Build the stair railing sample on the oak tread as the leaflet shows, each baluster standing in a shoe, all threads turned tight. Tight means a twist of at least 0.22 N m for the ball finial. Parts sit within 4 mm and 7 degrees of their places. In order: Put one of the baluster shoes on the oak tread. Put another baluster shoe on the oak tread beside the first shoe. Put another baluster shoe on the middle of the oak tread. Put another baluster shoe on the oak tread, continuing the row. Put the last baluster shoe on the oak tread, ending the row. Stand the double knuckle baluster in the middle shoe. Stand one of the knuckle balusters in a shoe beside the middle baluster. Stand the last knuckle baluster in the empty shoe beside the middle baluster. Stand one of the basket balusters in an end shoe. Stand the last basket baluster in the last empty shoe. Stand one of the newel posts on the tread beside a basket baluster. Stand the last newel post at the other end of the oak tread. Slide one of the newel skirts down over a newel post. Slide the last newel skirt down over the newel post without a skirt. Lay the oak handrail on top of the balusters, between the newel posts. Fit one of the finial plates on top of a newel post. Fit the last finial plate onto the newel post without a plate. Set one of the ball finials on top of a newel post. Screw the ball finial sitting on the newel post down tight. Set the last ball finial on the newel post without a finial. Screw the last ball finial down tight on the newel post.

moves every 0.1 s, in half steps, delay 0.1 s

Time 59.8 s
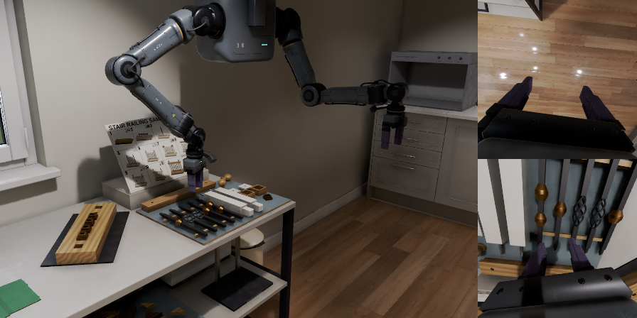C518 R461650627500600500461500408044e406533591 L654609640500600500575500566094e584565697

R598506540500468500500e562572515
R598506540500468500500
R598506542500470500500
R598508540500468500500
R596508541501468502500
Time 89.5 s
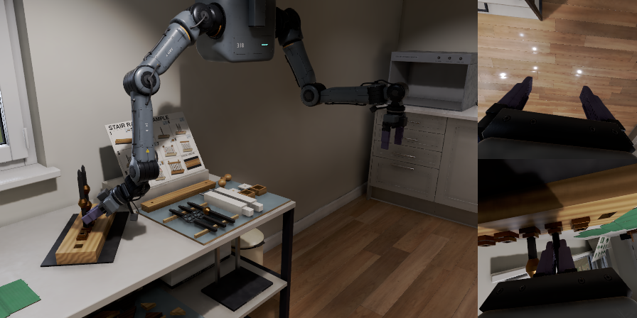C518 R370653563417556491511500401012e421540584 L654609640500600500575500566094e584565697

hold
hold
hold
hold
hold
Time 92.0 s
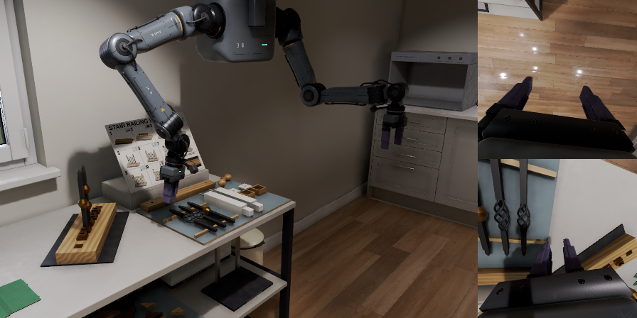C518 R440647588487598487463483409025e405515581 L654609640500600500575500566094e584565696

R577512531489514466500
R576514529489514466500
R576514527489514466500
R574516530489514466500
R572518530489514466500
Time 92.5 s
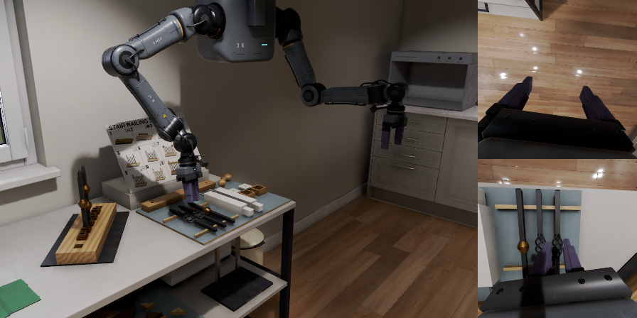C518 R461650596515596477446489417025e405523585 L654609640500600500575500566094e584565696

R574518528489514466500
R571518527487512468500
R560516523488510472500
R544512519492508477500
R526506512496506486500
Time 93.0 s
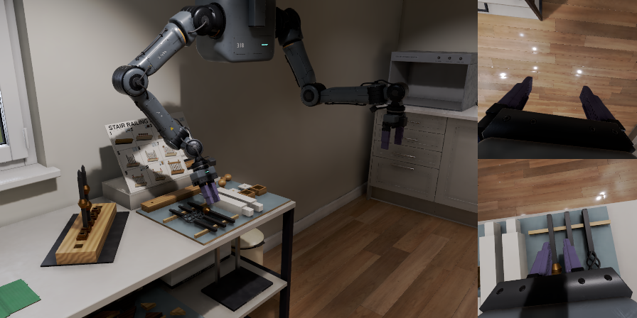C518 R479655603538585465434498425025e409539595 L654609640500600500575500566094e584565697

R514504505498504494500
R506502500
R502500501499500498500
hold
hold
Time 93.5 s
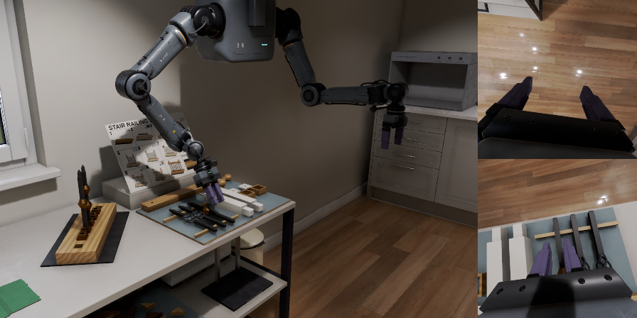C518 R482655604541583463433500426025e410544598 L654609640500600500575500566094e584565697

R498526501
R498552501
R501558502499500502500e527534516
R498552501
R499530498500500500500
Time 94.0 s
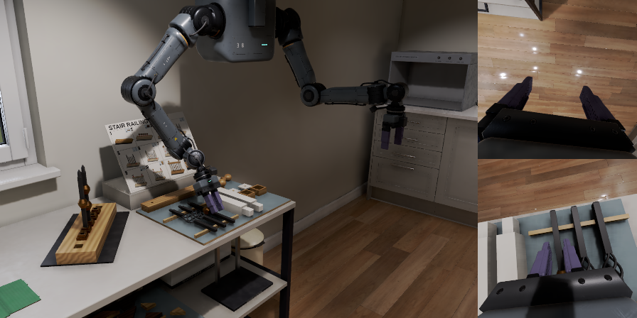C518 R481667604541583462433499426025e415550601 L654609640500600500575500566094e584565697

R498510501
hold
R500500500500500500475
hold
hold
hold
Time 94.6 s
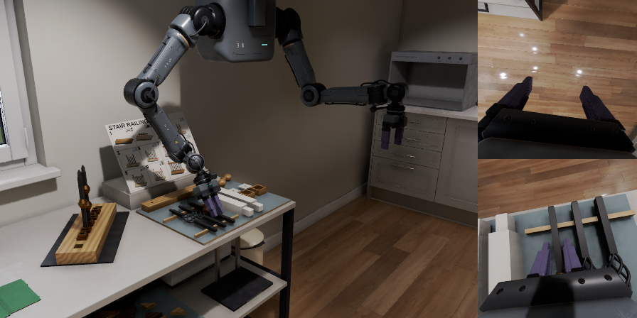C518 R481668604541583462433500426025e416551602 L654609640500600500575500566094e584565696

hold
hold
hold
hold
R500476500
R498448499501500502500
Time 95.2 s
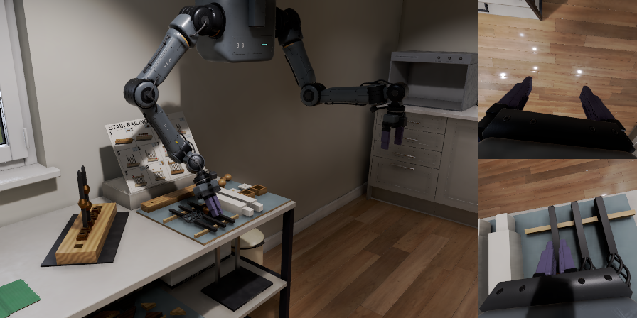C518 R481668604541583462433500426012e416551602 L654609640500600500575500566094e584565696

R482426496502496508500
R465418495504492515500
R444436492508490523500
R431460489510488528500
R425472489511486532500
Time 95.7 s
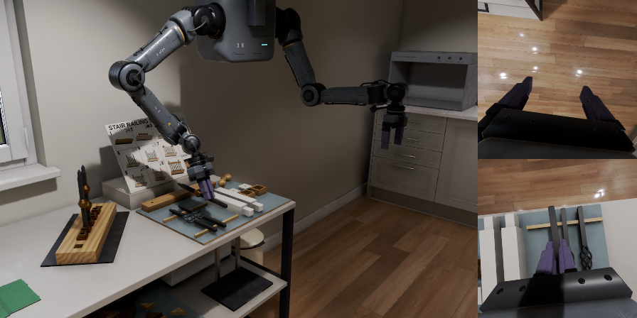C518 R470649603529591469439493421012e406532591 L654609640500600500575500566094e584565696

R423474490511486534500
R423476490511486534500
R421478490513486534500
R421480490513486534500
R418480489511486534500
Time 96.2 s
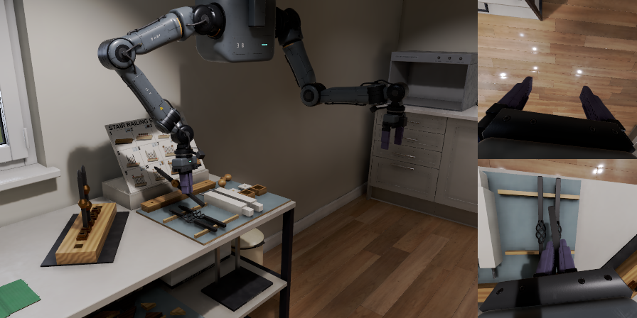C518 R448642600502598482454485413012e402515584 L654609640500600500575500566094e584565696

R419482491511486534500
R418482489511486534500
R420482486512486536500
R420484486512486536500
R420486486511486534500
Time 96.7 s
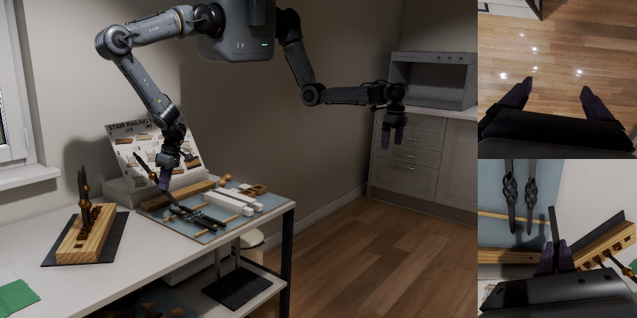C518 R429638598476597490470483406012e402509582 L654609640500600500575500566094e584565696

R418486489511486534500
R418488489510486537500
R422490488510486537500
R422490488511486534500
R420490486511486534500
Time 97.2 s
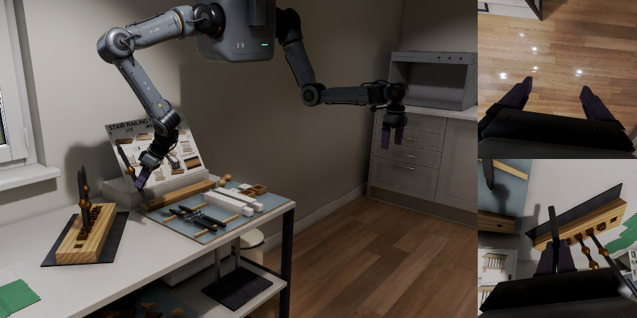C518 R405634594446584494491487401012e404512581 L654609640500600500575500566094e584565697

R420492486512486536500
R422492488511486534500
R422494488509486535500
R418496487509486535500
R410502487507488527500
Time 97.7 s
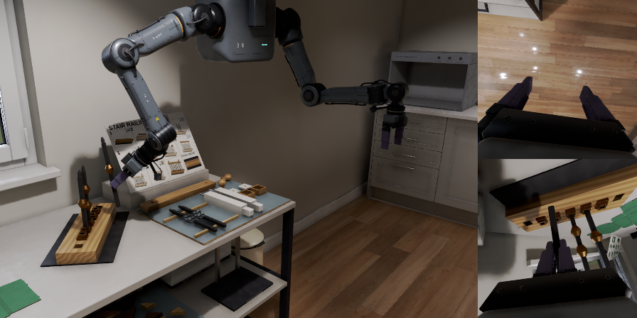C518 R383632590423563492507496400012e407521582 L654609640500600500575500566094e584565696

R403506486505492519500
R427514489503496512500
R461522494
R485518498
R494508500
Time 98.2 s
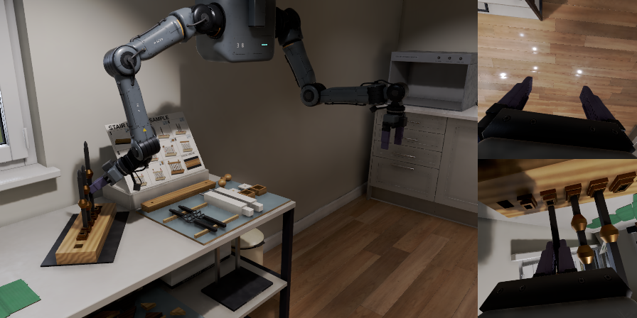C518 R367636588417556491511500401012e407524584 L654609640500600500575500566094e584565696

hold
R500500500
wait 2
R498504501
R498510501
R499520502
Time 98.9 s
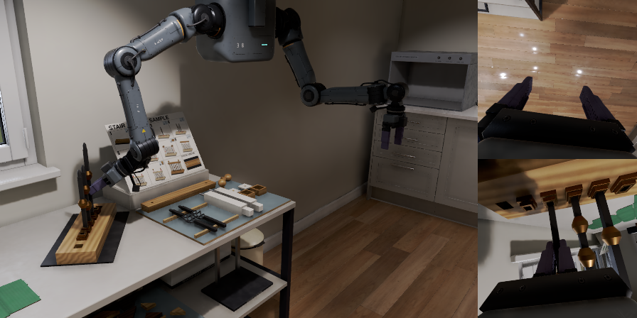C518 R367637588418556491511500401012e407524584 L654609640500600500575500566094e584565696

R500528500
R502524499
R502516499
R500512500
R500510500
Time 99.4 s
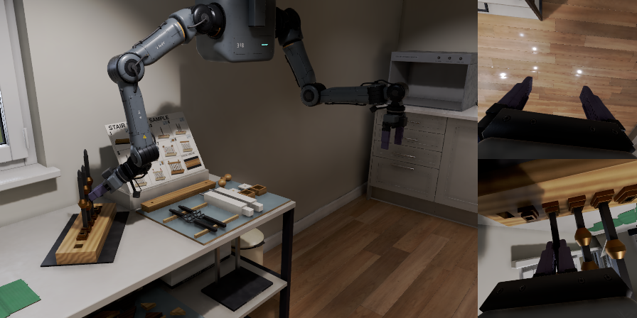C518 R367643588418556491511500401012e409529586 L654609640500600500575500566094e584565697

R500506500
hold
hold
hold
R500514500
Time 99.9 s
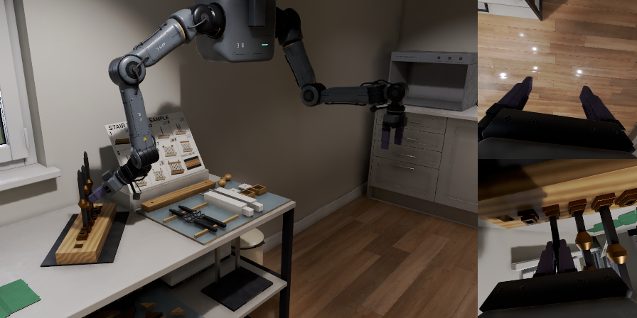C518 R367644588418556491511500401012e409531586 L654609640500600500575500566094e584565696

R500530500
R500536500e522532506
R500534500
R500522500
R500510500500500500510
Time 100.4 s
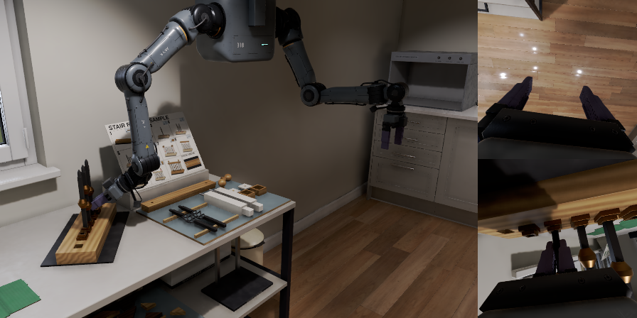C518 R367652588417556491511500401012e413537588 L654609640500600500575500566094e584565697

R500502500500500500509
R500502500
hold
hold
hold
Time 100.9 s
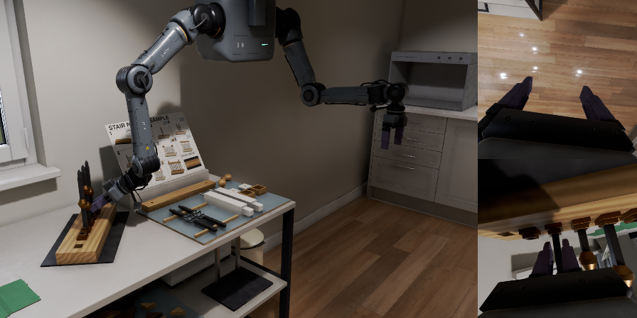C518 R367653588418556491511500401021e414538588 L654609640500600500575500566094e584565697

hold
hold
R519486503
R543470505499500498500
R568462505498502494500
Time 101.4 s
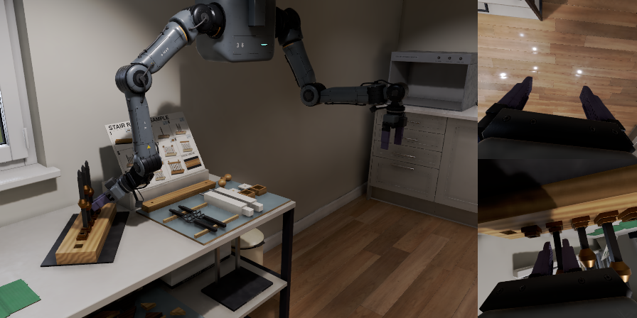C518 R370651589418556491511500401021e414538588 L654609640500600500575500566094e584565696

R585460506497506488504
R582472505492510479500
R571486502490512472500
R564496499489514468500
R564500499489516468500
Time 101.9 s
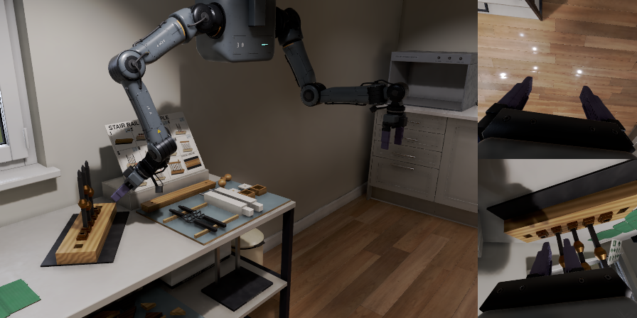C518 R392644590431572493501491400025e409525583 L654609640500600500575500566094e584565696

R565502501491516467500
R564502499491514465500
R562502500489514466500
R564504499489514468500
R566506499491514465500
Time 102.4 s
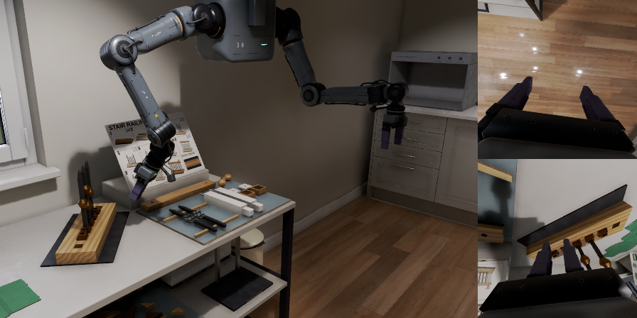C518 R409644590455589493483484403025e404515582 L654609640500600500575500566094e584565696

R566506499489514466500
R562506498489514468500
R564508499491514465500
R564510498489514466500
R564510498489514466500
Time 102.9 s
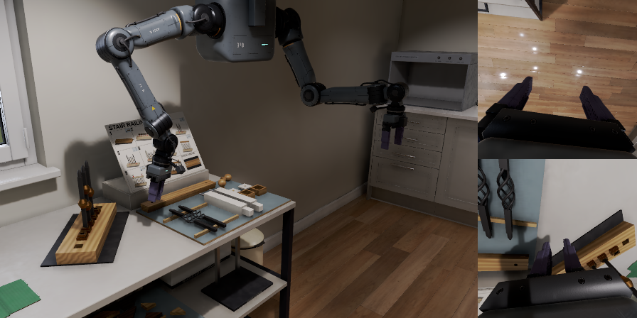C518 R425646589481597488467482407025e402511582 L654609640500600500575500566094e584565696

R566512499489514466500
R565512497489514468500
R564514498489514468500
R564514498489514466500
R564516499491512465500
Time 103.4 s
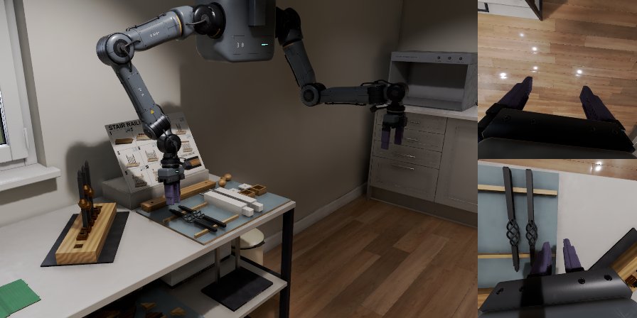C518 R445650588512597478448487416025e402516585 L654609640500600500575500566094e584565696

R564516498489514466500
R564518498489514466500
R562518498489514468500
R553514496491512473500
R543512497492508477500
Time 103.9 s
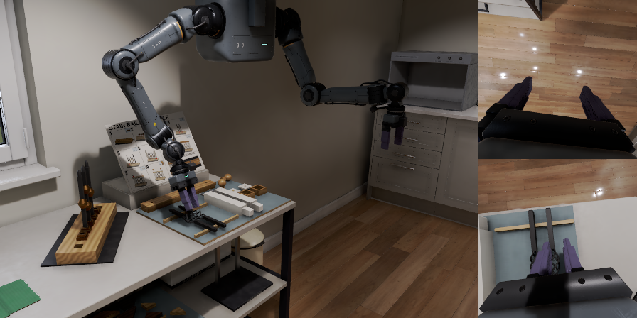C518 R460654587534588467436496424025e404526589 L654609640500600500575500566094e584565697

R526508497494506485500
R513504501498504492500
hold
R502500499
hold
hold
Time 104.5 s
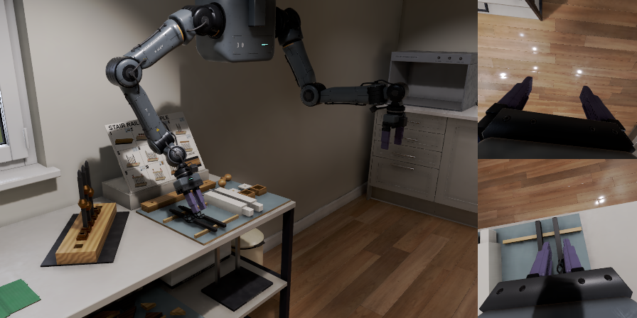C518 R466655587541583462433500426025e405532592 L654609640500600500575500566094e584565696

R500526500
R500552500
R501560502
R499552502
R498530501
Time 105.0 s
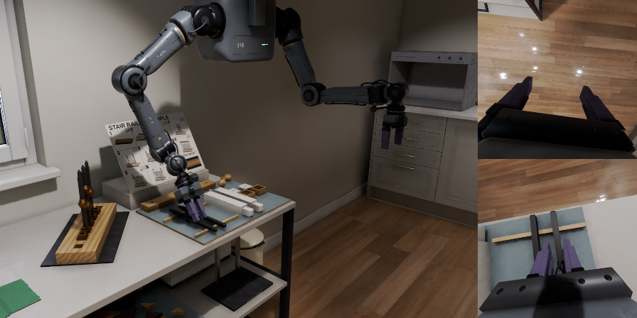C518 R466666587541583463433500426025e408539595 L654609640500600500575500566094e584565697

hold
hold
R500500500500500500475
hold
R500502500
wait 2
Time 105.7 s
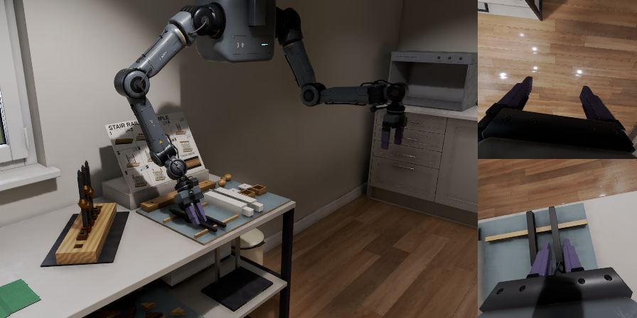C518 R466668587541583463433500426025e410542597 L654609640500600500575500566094e584565696

hold
hold
hold
hold
hold
R500474500
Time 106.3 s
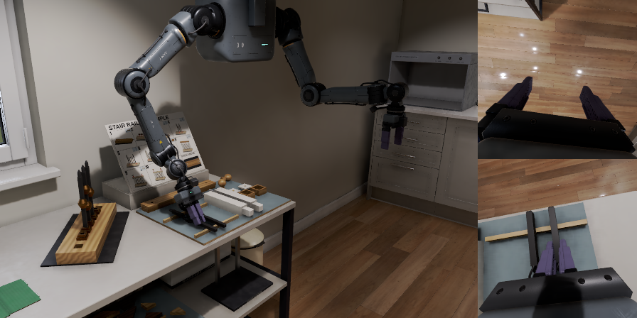C518 R466668587541583463433500426012e410542597 L654609640500600500575500566094e584565696

R498446499501500502500
R484426494502496508500
R472420487504494515500
R456436481506490523500
R444460478510486528500
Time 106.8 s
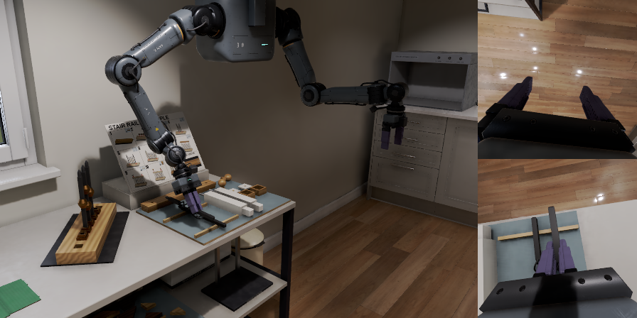C518 R461652585535587466435496424012e403524588 L654609640500600500575500566094e584565696

R439472475513486532500
R439474473511486534500
R437476473511486534500
R436478476511486534500
R438478475511486534500
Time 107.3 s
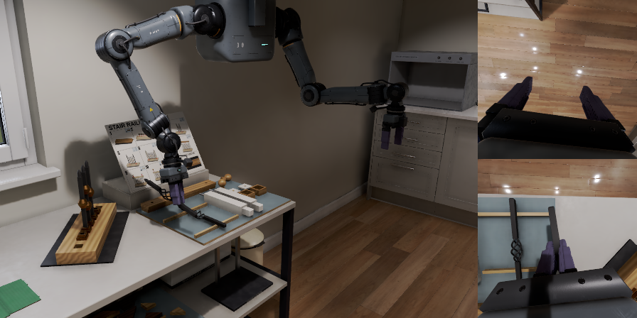C518 R444644579511597478449487415012e401508582 L654609640500600500575500566094e584565696

R437480473511486534500
R435480472511486534500
R435482474511486534500
R437482473511486534500
R436484471511486534500
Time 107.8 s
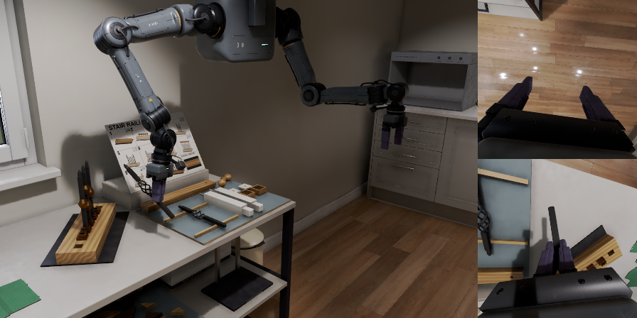C518 R428639573485598487465482408012e402504581 L654609640500600500575500566094e584565696

R436486471511486534500
R437486473511486534500
R437488473511486534500
R436490471509486535500
R439490473509486535500
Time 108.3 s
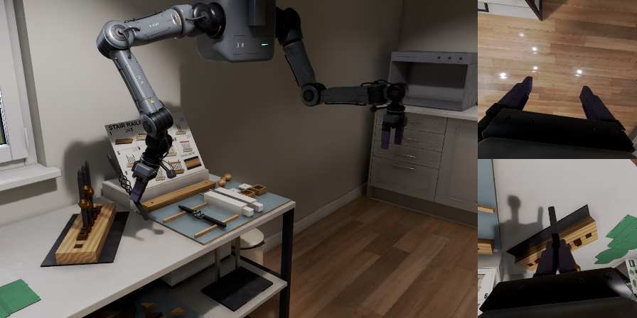C518 R411635565456590493483484403012e404507579 L654609640500600500575500566094e584565697

R439490473511486534500
R438492471511486534500
R438492471511486534500
R439494473509486535500e529538492
R435496472509486533500
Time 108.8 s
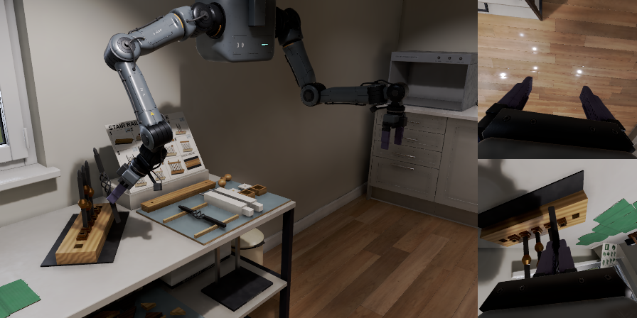C518 R393632557431572494501492400012e409517578 L654609640500600500575500566094e584565697

R422502471507488527500
R411508476505490519500
R430516486503494510500
R463522493
R485520498500500500500
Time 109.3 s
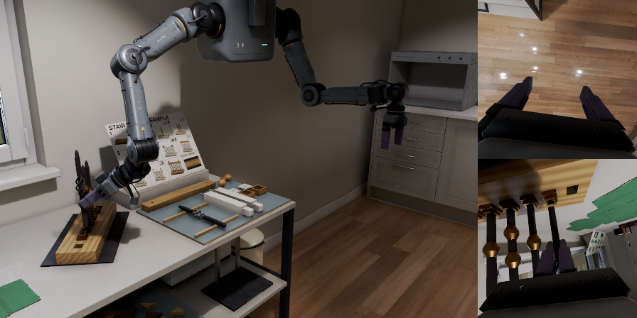C518 R372634551418556491511500401012e414525579 L654609640500600500575500566094e584565696

R494510500
R498504501
hold
R500500500
hold
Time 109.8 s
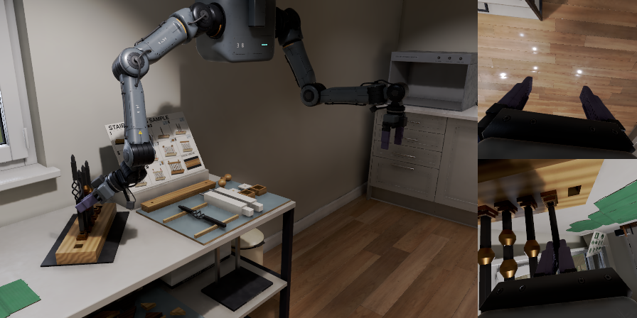C518 R371637551418556491511500401012e414527579 L654609640500600500575500566094e584565696

hold
R499504498
R498512499
R498522501
R500528500
R502524499
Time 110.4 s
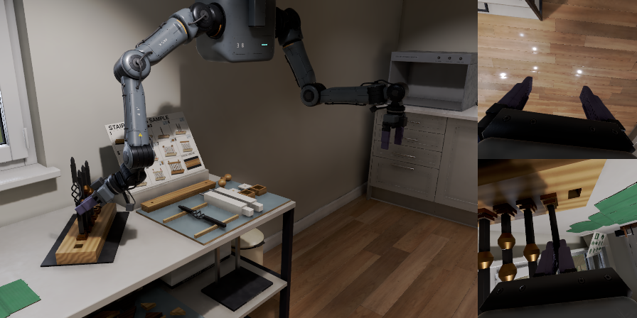C518 R370640551418556491511500401012e417531580 L654609640500600500575500566094e584565696

R500516500
R498512501
R500512500
hold
R500502500
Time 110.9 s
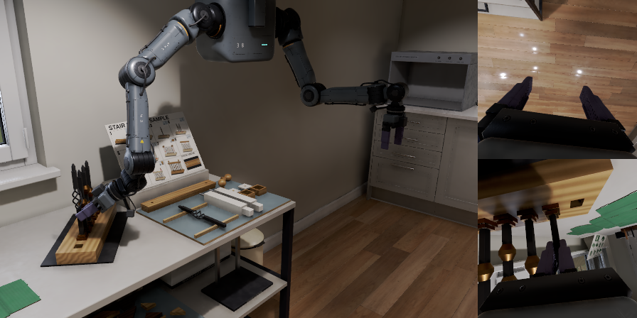C518 R371644551418556491511500401012e419534580 L654609640500600500575500566094e584565696

hold
hold
R500514500
R500530500
R502536499
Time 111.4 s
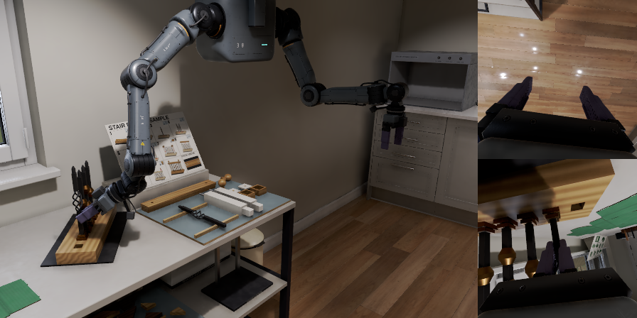C518 R371647551418556491511500401012e420535581 L654609640500600500575500566094e584565696

R500534500
R500522500
R500510500500500500510
R499504498500500500509
hold
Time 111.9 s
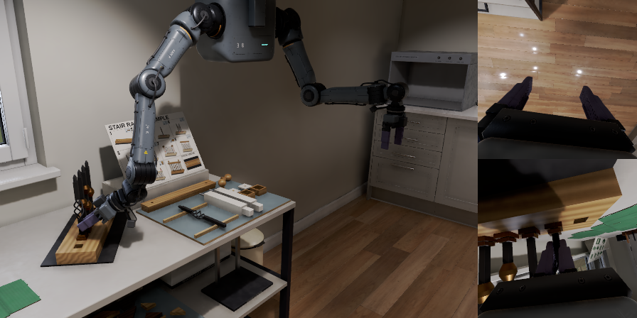C518 R371653551418556491511500401012e426543583 L654609640500600500575500566094e584565697

hold
hold
hold
hold
hold
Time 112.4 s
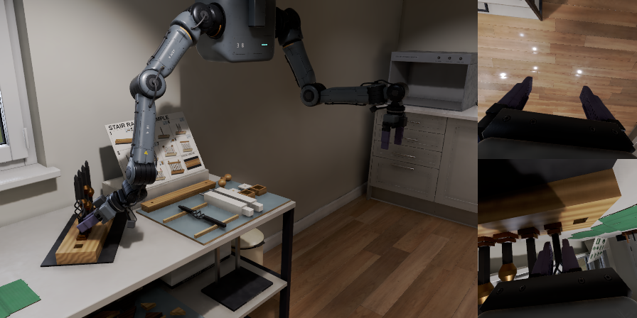C518 R371653551418556491511500401021e426543583 L654609640500600500575500566094e584565696

R521486503
R545472507
R567460511497502495500
R581460518495504489504
R577472525494508479500
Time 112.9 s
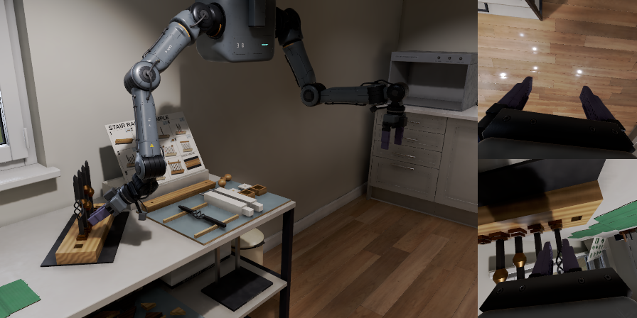C518 R384646553420559491510498401021e421534579 L654609640500600500575500566094e584565696

R570488531492512469500
R563496533489514468500
R561500534489514468500
R563502533491514465500
R560502532491512465500
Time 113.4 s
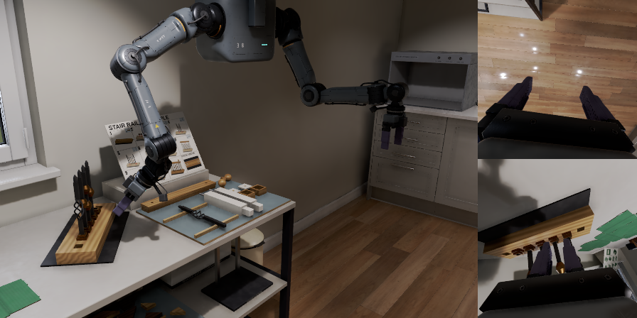C518 R401644561438578492498488401025e413524579 L654609640500600500575500566094e584565696

R562502529489512466500
R564504531489514466500
R564504531490514463500
R562506531490512463500
R562506531489512466500
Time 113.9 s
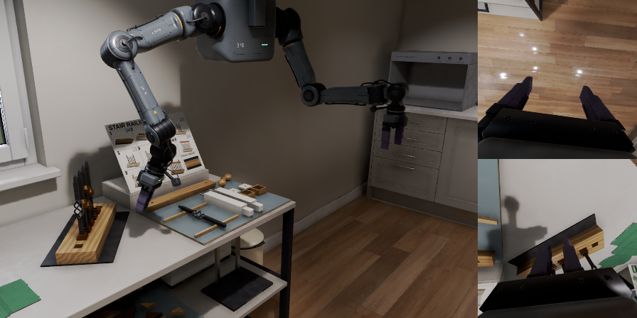C518 R418645569465593489481481404025e406514580 L654609640500600500575500566094e584565696

R564506531489512466500
R564508529489512466500
R562508529489512466500
R564510531491512465500
R564510529490512463500
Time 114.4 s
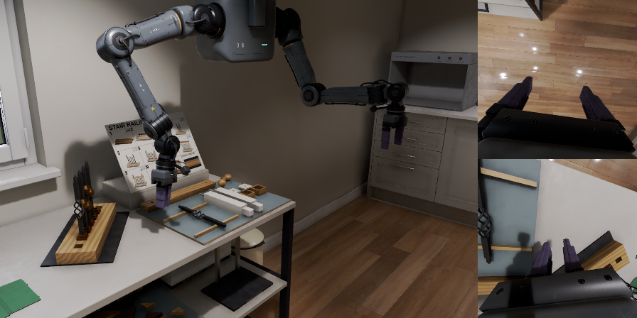C518 R436647577494598481463480409025e402511582 L654609640500600500575500566094e584565696

R564512529488512464500
R562512529489510466500
R562512531489512466500
R562512529489512466500
R562514529489512466500
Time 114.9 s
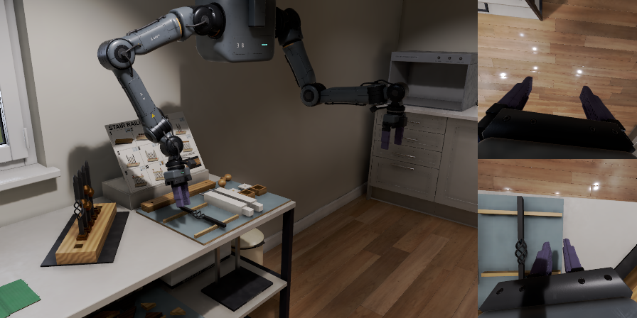C518 R453650585522593471447486416025e402518586 L654609640500600500575500566094e584565696

R561516527487512466500
R562516529487512466500
R560514530489512466500
R550512524490510472500
R538510519492508477500
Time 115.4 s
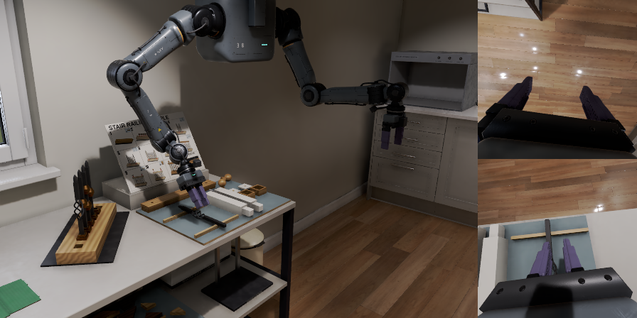C518 R471654593547577457435497424025e405538598 L654609640500600500575500566094e584565696

R526506512494506485500
R514504507498502492500
hold
hold
hold
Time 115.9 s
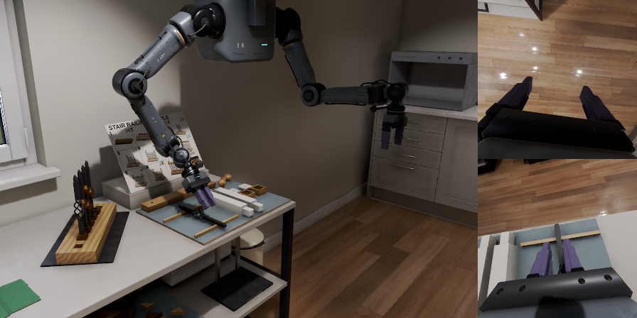C518 R474655595552572454433500426025e407543601 L654609640500600500575500566094e584565696

hold
R500526500
R499552498
R501558502
R498550501
R498530501
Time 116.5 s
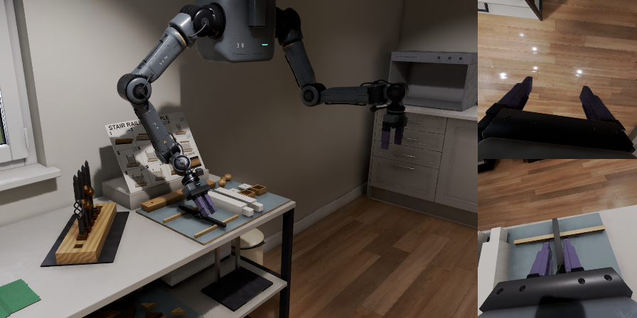C518 R474665595552572454433500426025e411550606 L654609640500600500575500566094e584565697

hold
hold
R500500500500502500475
hold
R501502502
